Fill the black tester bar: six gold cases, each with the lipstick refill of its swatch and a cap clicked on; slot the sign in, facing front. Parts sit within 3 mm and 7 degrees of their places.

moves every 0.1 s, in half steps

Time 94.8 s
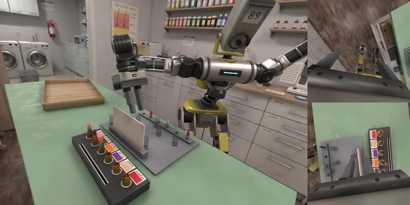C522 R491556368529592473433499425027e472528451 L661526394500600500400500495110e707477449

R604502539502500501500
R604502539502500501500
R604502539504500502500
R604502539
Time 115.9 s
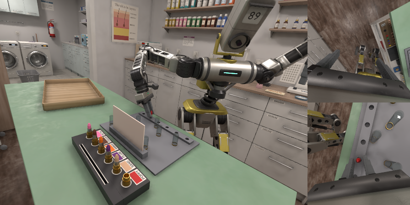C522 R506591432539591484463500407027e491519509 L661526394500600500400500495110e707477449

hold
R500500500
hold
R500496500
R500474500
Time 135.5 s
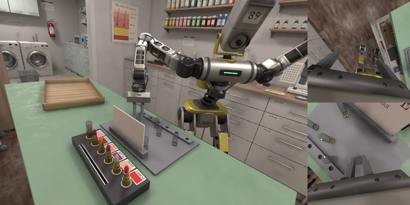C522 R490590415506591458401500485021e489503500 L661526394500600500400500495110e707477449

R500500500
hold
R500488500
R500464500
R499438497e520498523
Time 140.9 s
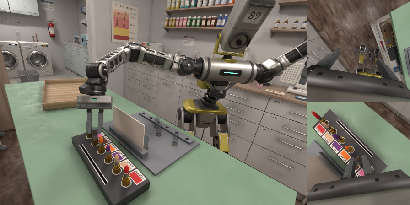C522 R455580366506590457401500485021e473517457 L661526395500600500400500495110e707477449

R500514500
R501504503
R501502503
hold
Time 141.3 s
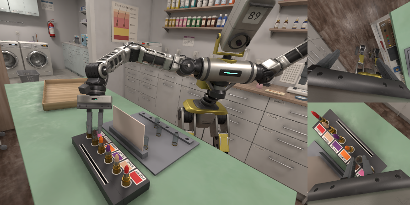C522 R455580366506590457401500485021e473516457 L661526394500600500400500495110e707477449

hold
hold
R500502500502500501515
hold
R500502500
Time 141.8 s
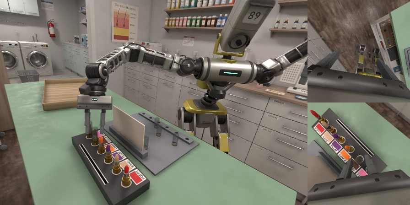C522 R455580366506591458401500485036e473517457 L661526394500600500400500495110e707477449

hold
R500486500
R500464500
R504436504500498500500
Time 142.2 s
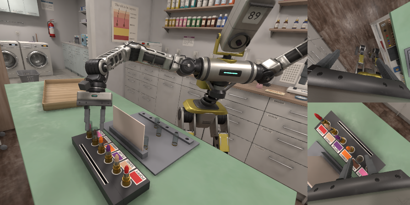C522 R455577366506591458401500485036e473515457 L661526394500600500400500495110e707477449

R514414512500494500500
R531408522500490500500
R550418539500484500500
R566440551501478498500
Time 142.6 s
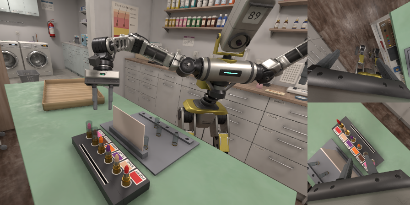C522 R463557373509591459403499476036e476506463 L661526394500600500400500495110e707477449

R577464561501472498500
R583484566501470498500
R587496568500470500500
R588500569500470500500
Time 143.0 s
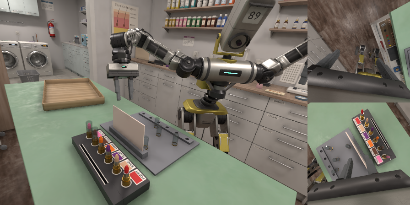C522 R478554385517591461409499459036e480499477 L661526394500600500400500495110e707477449

R588502569501470498500
R588504569501470498500
R588508569503468499500
R585520567503470499500
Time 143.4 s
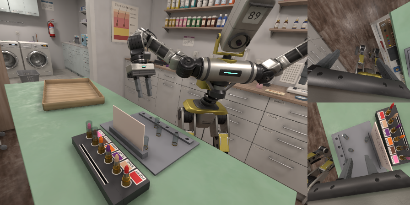C522 R499555402526591467422499438036e486497490 L661526394500600500400500495110e707477449

R579538562501472498500
R565560553501476498500
R549580540500482500500
R532588525500488500500
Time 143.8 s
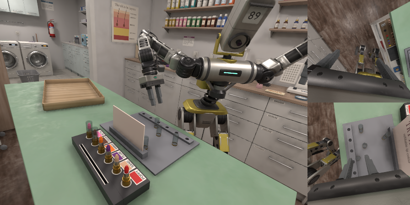C522 R511569412531591471432499426036e489499497 L661526394500600500400500495110e707477449

R518580513
R506562505
R501540503
R500522500
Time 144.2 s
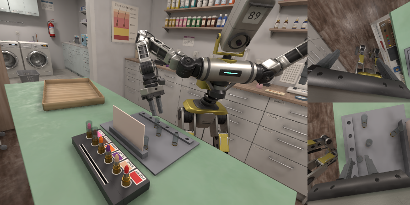C522 R513580413531591472433500425036e487499494 L661526394500600500400500495110e707477449

R500512500
hold
R498502499
hold
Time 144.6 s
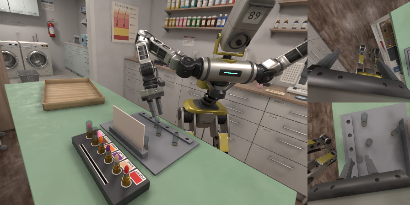C522 R513581413531591472433500425036e486500493 L661526394500600500400500495110e707477449

hold
hold
R500516500
R500534500
R500538500
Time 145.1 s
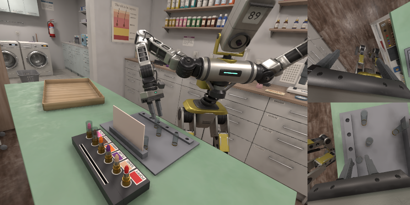C522 R513585413531591472433500425036e485500491 L661526394500600500400500495110e707477449

R500530500
R500518500
R498510499
hold
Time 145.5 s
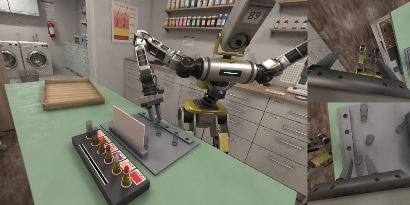C522 R512589413531591472433500425036e483501488 L661526394500600500400500495110e707477449

hold
R502500501500500500464
hold
hold
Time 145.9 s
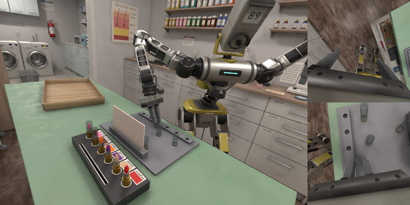C522 R512590413531591472433500425021e483501488 L661526394500600500400500495110e707477449

hold
R500496500
R498476499
R498450499
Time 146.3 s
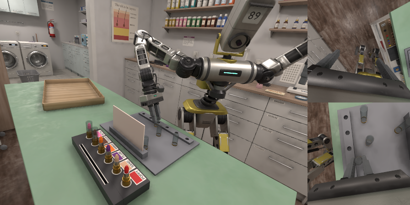C522 R512586413531591472433500426021e484500489 L661526394500600500400500495110e707477449

R496424496
R492406489502502501500
R483400480502506501500
R475404470502512501500
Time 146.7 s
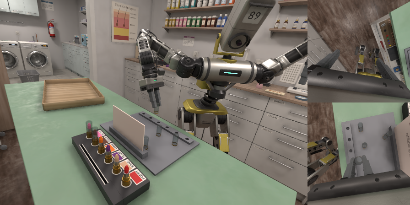C522 R510567410529591471431500428021e488498495 L661526394500600500400500495110e707477449

R461418453502516501500
R448434438502520501500
R437460426504526502500
R431482418505528503500
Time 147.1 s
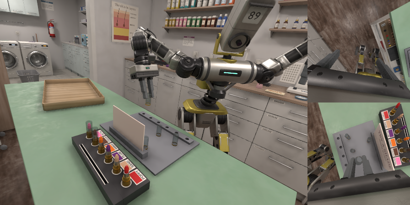C522 R498555396523592470420501440021e485496487 L661526394500600500400500495110e707477449

R430494418504530504500
R428500417503530504500
R428502417503530504500
R428502417503530504500
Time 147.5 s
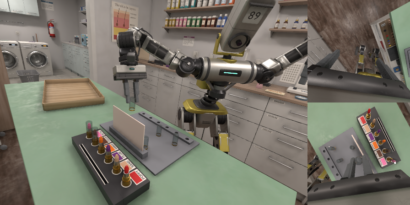C522 R483554379515594469409501458021e479498470 L661526394500600500400500495110e707477449

R433502424504528504500
R438504431505524503500e487528424
R441510435504524502500
R442518437504524502500
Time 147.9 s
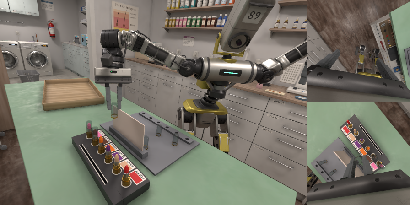C522 R472555366509595471404501473021e477503453 L661526394500600500400500495110e707477449

R448526443503520504500
R463538454501514503500
R475544470499510502500
R488536485
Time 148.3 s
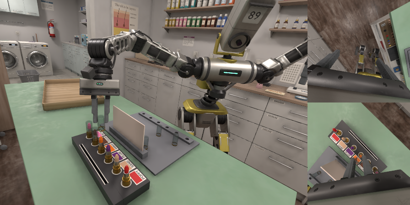C522 R464564356505596472401500485021e479503441 L661526394500600500400500495110e707477449

R496524496
R500514500
R500510500
hold
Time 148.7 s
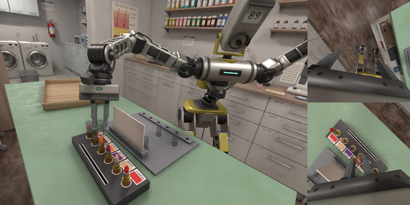C522 R463566355504596471401500485021e479504441 L661526394500600500400500495110e707477449

hold
hold
R501524498
R502546496
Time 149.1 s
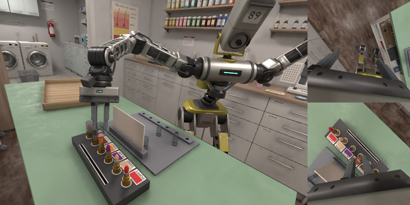C522 R464570355504596471401500485021e479504440 L661526394500600500400500495110e707477449

R499552497
R499538497
R500524500
R502514501
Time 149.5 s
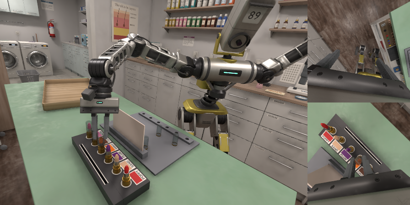C522 R464577355504596471401500485021e478507439 L661526394500600500400500495110e707477449

R500506504
R499502506
R497498505
R498498504
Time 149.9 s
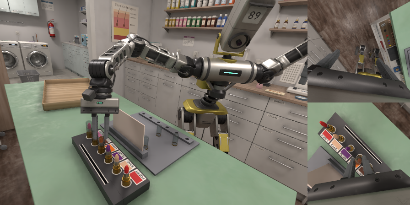C522 R463577356505596471401500485021e478508440 L661526394500600500400500495110e707477449

R499500502
R501504503
R499508502494500499500
R499510502485500499500
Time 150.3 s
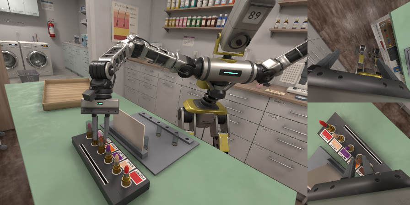C522 R463578356505595468401500485021e477509441 L661526394500600500400500495110e707477449

R499512502481500497500
R502512501481500497500
hold
hold
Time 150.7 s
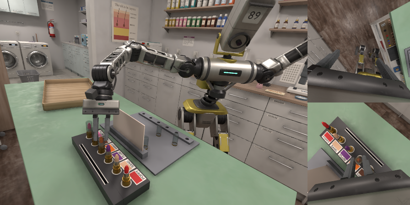C522 R463580356506591458401500485021e474515449 L661526394500600500400500495110e707477449

hold
hold
R500510500
R501516498
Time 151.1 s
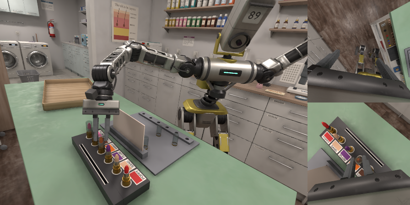C522 R463580356506591458401499485021e474515448 L661526394500600500400500495110e707477449

R501522498
R499526497501500498500
R498528499
R499524502
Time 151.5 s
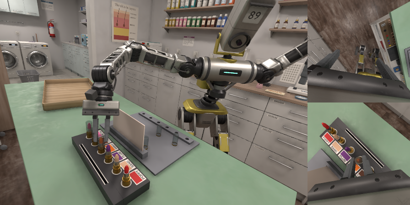C522 R463580356506590457401500485021e474515448 L661526395500600500400500495110e707477449

R500514504
R499504506
R499502506
hold
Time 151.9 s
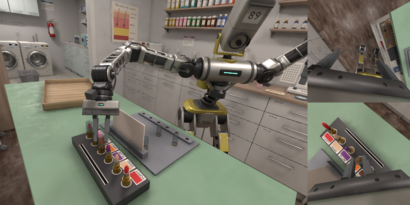C522 R463580356506590457401500485021e474515449 L661526394500600500400500495110e707477449

hold
R500502504503500499515
hold
hold
hold
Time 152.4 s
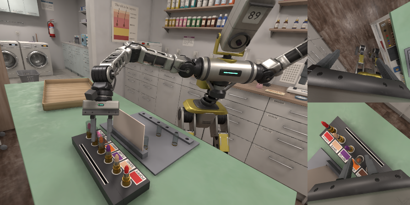C522 R463580357507590458401500485036e474515449 L661526394500600500400500495110e707477449

R500496500
R500474500
R502448501
R512422508
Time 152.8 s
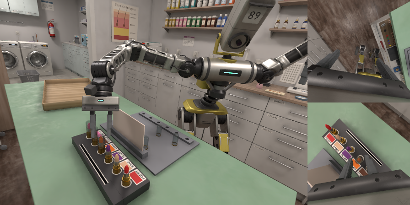C522 R463575356507591458401500485036e474513449 L661526394500600500400500495110e707477449

R524408519502498501500
R542412532502496501500
R560428546504494502500
R576456558504492500500
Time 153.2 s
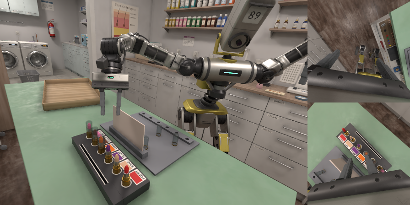C522 R472557363507591459402500483036e476504457 L661526394500600500400500495110e707477449

R586478565506492501500
R589494567506492501500
R591500568504490500500
R590504570505490498500
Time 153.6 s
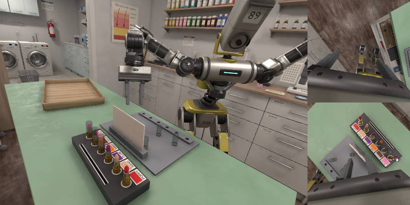C522 R488554375508592462402499478036e480495469 L661526394500600500400500495110e707477449

R589510567505490498500
R587528564506490501500
R579548560506492501500
R562570547504494500500
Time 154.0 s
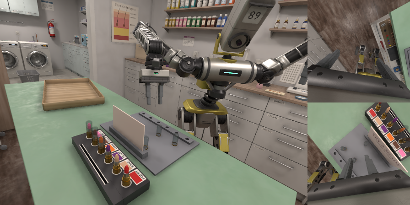C522 R506558390510594466404499471036e485490478 L661526394500600500400500495110e707477449

R544588533
R526588520501496498500
R513576509
R505552503
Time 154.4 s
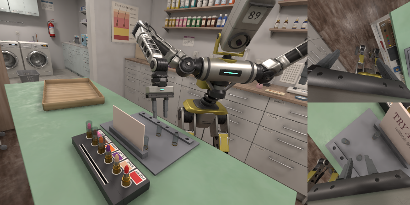C522 R514577396511594468405500469036e484491473 L661526394500600500400500495110e707477449

R502530501
R500516500
R498508499
R498504499
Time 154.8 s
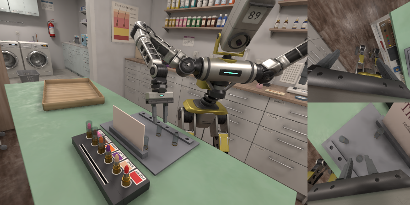C522 R514581396511594468405500468036e483492470 L661526394500600500400500495110e707477449

hold
hold
hold
R500518500
R500534500
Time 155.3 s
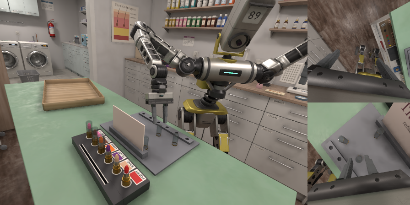C522 R514583396511594468405500468036e482492469 L661526394500600500400500495110e707477449

R500538500
R500530500e494508481
R500518500
R500510500
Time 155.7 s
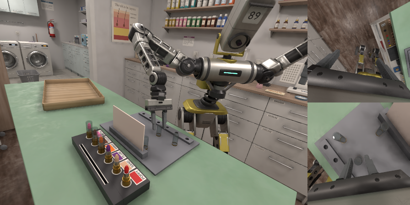C522 R514589396511594468405501468036e480495465 L661526394500600500400500495110e707477449

hold
hold
hold
R500500500500500500464
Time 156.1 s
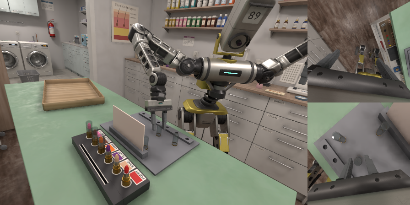C522 R514590396511594468405500468036e480495465 L661526394500600500400500495110e707477449

hold
hold
hold
R500486500
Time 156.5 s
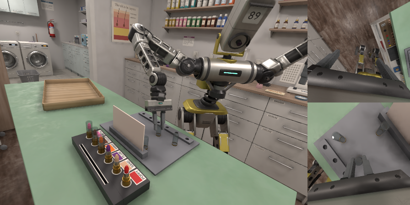C522 R514590396511594468405500468021e480495465 L661526394500600500400500495110e707477449

R500462500
R497434496
R493410492502502501500
R486398484502504501500
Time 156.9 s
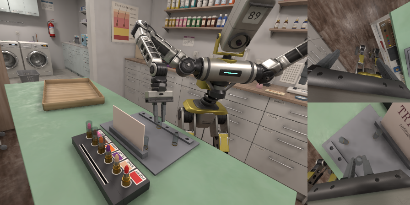C522 R513577395510594468405500469021e484490471 L661526394500600500400500495110e707477449

R478398473502506501500
R464410460504508502500
R452428444504510500500
R441452430506514501500
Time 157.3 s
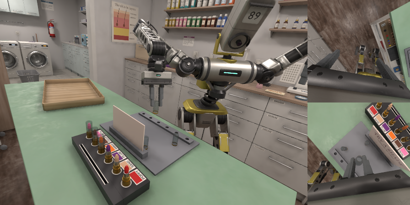C522 R506558387508595469403500475021e485489472 L661526394500600500400500495110e707477449

R433476419506516501500
R428492417506518501500
R426500416505518503500
R426502416505516503500
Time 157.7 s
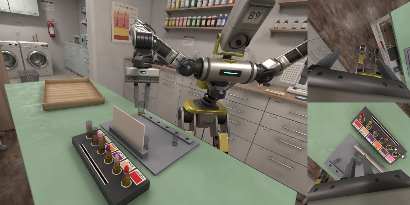C522 R494554372505596474401501485021e482491455 L661526394500600500400500495110e707477449

R426504416505516503500
R430510418504516502500
R432518421504516502500
R444530434504514502500
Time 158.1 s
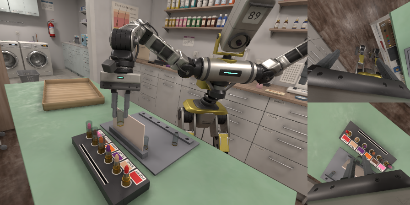C522 R477556353501598478400501498021e486493435 L661526394500600500400500495110e707477449

R461544453502510501500
R477544475
R489534490499502502500
R499520497
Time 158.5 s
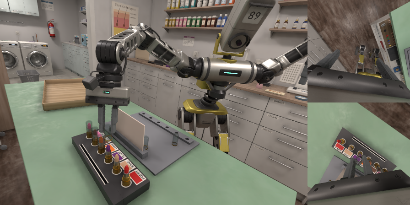C522 R472565346500598479400501503021e488498426 L661526394500600500400500495110e707477449

R500512500
R500506500
hold
R500502500
